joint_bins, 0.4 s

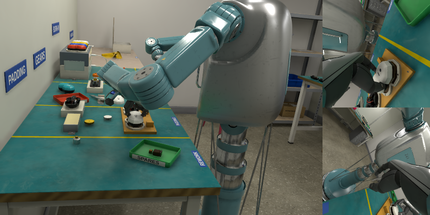R joints 73 38 -80 72 123 -108 -134, 393 -209 114, -22 32 -92, -94 19 29, 12, tips 17 39 125, 21 88 125, 6 45 63. L joints 30 54 -43 108 100 -77 -123, 349 191 51, 28 -41 -87, 82 57 0, 21, tips 14 -21 124, 15 -68 125, 7 -45 63. Torso joints 323. Base. Camera -152 1118 431, 38 -87 -31, -90 -42 9

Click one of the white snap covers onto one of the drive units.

128 128 128 128 128 128 128 33 128 128 128 128 128 128 128 128 128 128 127 127 126 127 128 126 17 127 133 129 128 123 130 128 129 130 128 128 128 128
